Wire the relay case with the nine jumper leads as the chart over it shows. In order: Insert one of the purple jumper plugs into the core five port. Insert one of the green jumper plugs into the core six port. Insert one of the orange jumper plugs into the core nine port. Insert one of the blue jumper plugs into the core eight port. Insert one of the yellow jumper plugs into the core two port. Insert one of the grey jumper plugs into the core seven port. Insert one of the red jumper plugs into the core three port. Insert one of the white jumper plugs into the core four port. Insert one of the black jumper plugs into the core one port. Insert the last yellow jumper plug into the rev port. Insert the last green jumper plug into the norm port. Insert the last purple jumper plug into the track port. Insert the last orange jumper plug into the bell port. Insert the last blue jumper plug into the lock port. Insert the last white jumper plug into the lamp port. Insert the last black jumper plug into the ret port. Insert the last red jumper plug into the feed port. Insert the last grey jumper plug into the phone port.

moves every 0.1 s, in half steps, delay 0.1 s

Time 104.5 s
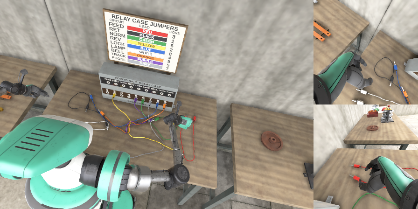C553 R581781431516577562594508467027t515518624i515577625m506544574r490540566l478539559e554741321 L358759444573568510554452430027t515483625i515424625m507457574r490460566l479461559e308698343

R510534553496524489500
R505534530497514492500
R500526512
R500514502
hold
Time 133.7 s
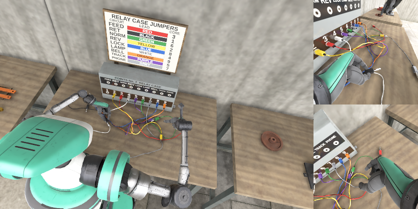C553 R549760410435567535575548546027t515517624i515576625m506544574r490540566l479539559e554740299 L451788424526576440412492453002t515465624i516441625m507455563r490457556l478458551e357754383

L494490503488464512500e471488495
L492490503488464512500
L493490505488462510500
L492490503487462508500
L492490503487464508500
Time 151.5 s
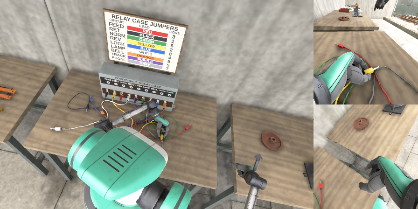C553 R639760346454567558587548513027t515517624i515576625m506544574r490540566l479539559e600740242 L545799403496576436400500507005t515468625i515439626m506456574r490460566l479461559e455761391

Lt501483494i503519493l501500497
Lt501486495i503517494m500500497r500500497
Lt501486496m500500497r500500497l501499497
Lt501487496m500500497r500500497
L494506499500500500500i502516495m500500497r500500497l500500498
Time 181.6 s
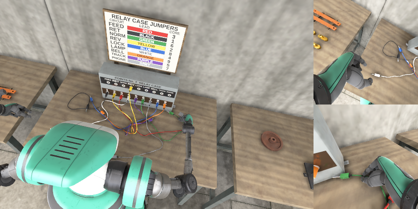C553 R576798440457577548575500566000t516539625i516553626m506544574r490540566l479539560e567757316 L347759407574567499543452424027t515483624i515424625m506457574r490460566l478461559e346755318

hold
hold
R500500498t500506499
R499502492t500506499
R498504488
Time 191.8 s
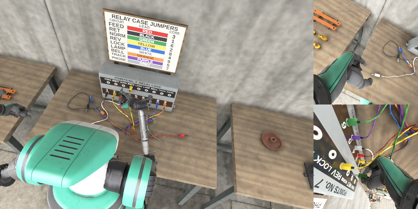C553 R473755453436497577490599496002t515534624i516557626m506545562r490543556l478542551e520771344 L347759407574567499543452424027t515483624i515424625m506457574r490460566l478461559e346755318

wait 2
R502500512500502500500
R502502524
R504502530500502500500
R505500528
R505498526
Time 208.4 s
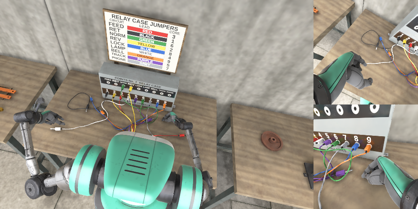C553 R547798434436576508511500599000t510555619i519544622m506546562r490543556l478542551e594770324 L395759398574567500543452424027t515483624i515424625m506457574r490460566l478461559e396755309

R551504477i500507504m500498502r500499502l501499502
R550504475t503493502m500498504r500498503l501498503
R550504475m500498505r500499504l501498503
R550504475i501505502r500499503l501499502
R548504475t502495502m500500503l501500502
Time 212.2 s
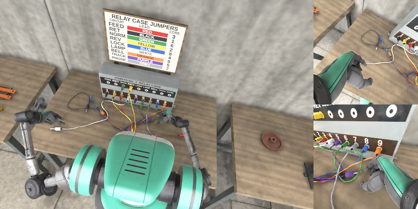C553 R537795434436577502504500600022t515521624i515573625m506544574r490540566l479539559e591769328 L395759398574567500543452424027t515483624i515424625m506457574r490460566l478461559e396755309

R466502502500492500500
R465504500500490500500
R465504500502490500500
R469506499500490500500
R471506499500492498500
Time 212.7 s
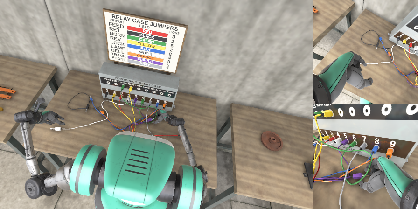C553 R529796435435576498497500600022t515521624i515573625m506544574r490540566l479539559e588769331 L395759398574567500543452424027t515483624i515424625m506457574r490460566l478461559e396755309

R473504499500492498500i500500501
R479504498
hold
Rm500499501
Ri500499500
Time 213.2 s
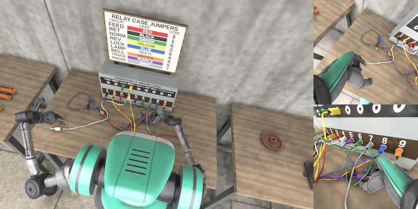C553 R524797434435576496493500600023t515521624i515574626m506544574r490540566l479539559e585769332 L395759398574567500543452424027t515483624i515424625m506457574r490460566l478461559e396755309

Ri500499499
R500500500500498500500t500503500i500494499
Rt500508500i500489500m500501499
R500500502500498498500t501512500i501488500
Rt501512500i501492500
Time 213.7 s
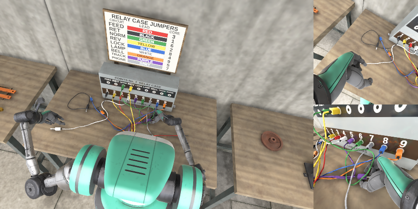C553 R524797434436576495492500600014t515526624i515566626m506543574r490540566l479539559e585769333 L395759398574567500543452424027t515483624i515424625m506457574r490460566l478461559e396755309

Rt500504500i501494500
R500498500t500504500
Rt500507498i501492498
Rt501516495i502484494m500500497r500500497l500500498
Rt502518494i503481493
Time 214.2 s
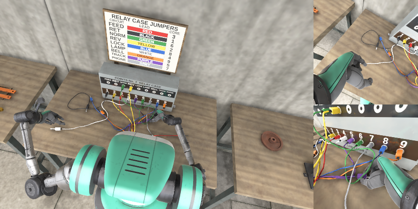C553 R524797434436577495491500600004t515533625i516559626m506544574r490540566l479539559e585769333 L395759398574567500543452424027t515483624i515424625m506457574r490460566l478461559e396755309

Rt501515495i502485495m500500497r500500497l501500497
Rt501514496i502486496m500500497r500500497
Rt501512496i502488496m500500497l501501498
Rt501510497i502490497m500500497r500500497l500500498
Rt501508498i502491497m500500497r500500497l500500498
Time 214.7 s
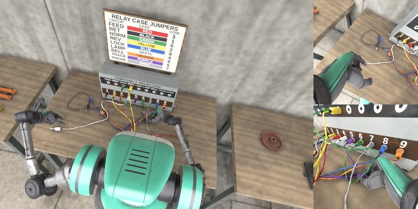C553 R524797434436577495491500600003t515533625i516558626m506544569r490540561l479540556e585769333 L395759398574567500543452424027t515483624i515424625m506457574r490460566l478461559e396755309

Rt500507498i501493498m500500497r500501498l500500498
Rt500506498i500494498l500501499
Rt500506499i500495499m500500501r500501501l500501500
Rt501505499l500500502
R498500498i501496499m500499503r500500502
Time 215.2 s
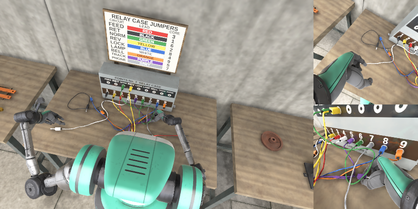C553 R524797434436577495492500600004t515532625i516559626m506544567r490541559l479540554e585769333 L395759398574567500543452424027t515483624i515424625m506457574r490460566l478461559e396755309

Rm500499503r500500502l500499502
Rt500505499r500500502
Rm500500502r500500502l501500502
hold
R506498499t500504499m500500502r500500502
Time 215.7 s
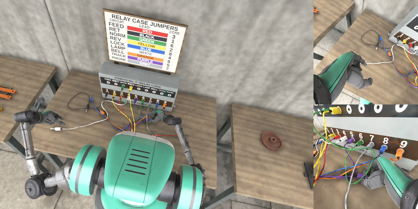C553 R524797434436577495492500600004t515532625i516559626m506543570r490541562l479539557e585769333 L395759398574567500543452424027t515483624i515424625m506457574r490460566l478461559e396755309

R520498496500504500500
R533498492500508500500
R539498491498510500500i500496499
R539496491500508500500
R539498491500508500500
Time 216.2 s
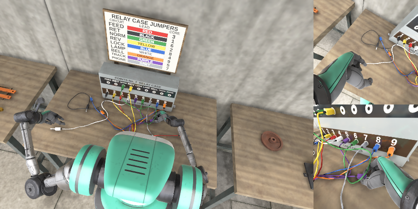C553 R531797433436577498497500600004t515532625i516559626m506543572r490541564l479540557e589769329 L395759398574567500543452424027t515483624i515424625m506457574r490460566l478461559e396755309

R545498488500506500500l500500501
R552498485
R556498482
R558498482
R556500482
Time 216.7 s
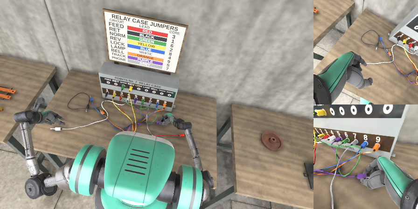C553 R543796430436577500500500600004t515532625i516559626m506543572r490541564l479540558e595769324 L395759398574567500543452424027t515483624i515424625m506457574r490460566l478461559e396755309

R556500484
R554500484500498500500
R552500485500496500500
R548502485498496500500
R546500486498496500500
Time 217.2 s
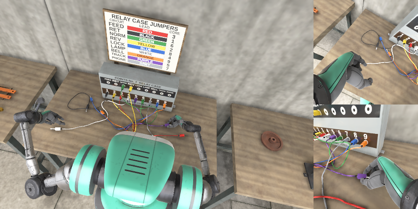C553 R557797425436577499499500600004t515532625i516559626m506543572r490541564l479540558e602767318 L395759398574567500543452424027t515483624i515424625m506457574r490460566l478461559e396755309

R534500488
R519500495500498500500
hold
hold
hold
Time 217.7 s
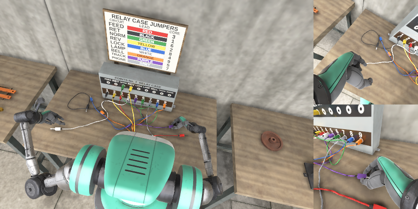C553 R562797424436577498497501600004t515532625i516559626m506543572r490541564l479540558e604766317 L395759398574567500543452424027t515483624i515424625m506457574r490460566l478461559e396755309

Rt500502500i500498500
Rt501500500i500499500
R500500500t500499500i500501500
Rt500498500i500502500
Rt500498500i500503500
Rt500497500i500503500
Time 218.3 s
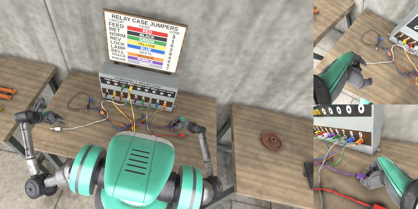C553 R562797424436577497497501600006t515531625i515560627m506543572r490541564l479540558e604766317 L395759398574567500543452424027t515483624i515424625m506457574r490460566l478461559e396755309

Rt500493499i499508499m500500501r500500501
Rt500489499i500512499l500500501
Rt500488499i500513499m500500502r500500501
Rt500493500l500499501
Rr500499501
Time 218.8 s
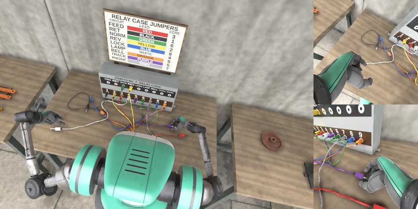C553 R562797424436577497497501600023t515520624i515572626m507543573r490541565l479540559e604766317 L395759398574567500543452424027t515483624i515424625m506457574r490460566l478461559e396755309

hold
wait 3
R500496500
R500488500
R500478500
R506468499500502500500
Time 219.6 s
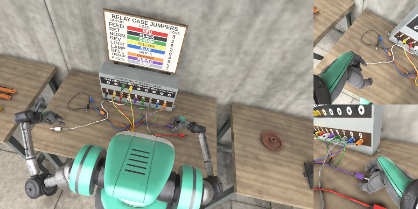C553 R562796424436577497497501600028t515517625i515576625m506543574r491540566l479539560e605766317 L395759398574567500543452424027t515483624i515424625m506457574r490460566l478461559e396755309

R518462497500506500500
R532456494502510500500
R543454490502512500500
R547456490500512500500
R545458490500512502500
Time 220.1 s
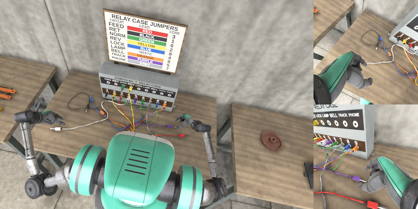C553 R569785422436577503504500600028t515517625i515576625m506543574r491540566l479539560e609763314 L395759398574567500543452424027t515483624i515424625m506457574r490460566l478461559e396755309

R533470494500510502500
R516486497
hold
hold
hold
R516492487494510501500 L531498505500506502500
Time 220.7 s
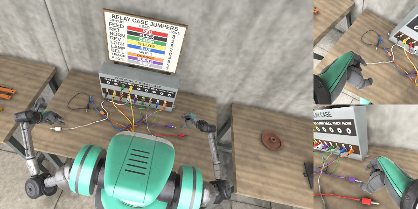C553 R575780421436576506510500600028t515517625i515576625m506543574r491540566l479539560e612761311 L395759398574567500543452424027t515483624i515424625m506457574r490460566l478461559e396755309

R534486474490520500500 L565496511503514504500
R553478464484528503500 L594494516503520506500
R558476463483532505500 L605494518503524506500
R563472464483534505500e531468460 L611494521505526505500
R561472467481536505500 L611494521505526505500
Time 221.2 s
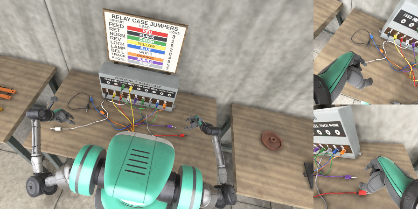C553 R584777415436576511527510596028t515517625i515576625m506543574r491540566l479539560e617757304 L412759401571570491535454418027t515483624i515424625m506457574r490460566l478461559e396756311

R561472467481536507500 L611494521505524505500
R561472467483534509500 L613494520505524505500
R563472468483534509500 L613494520507524505500
R564472470484534511500 L613494520507524505500
R564470470484534513500 L613498520509522503500
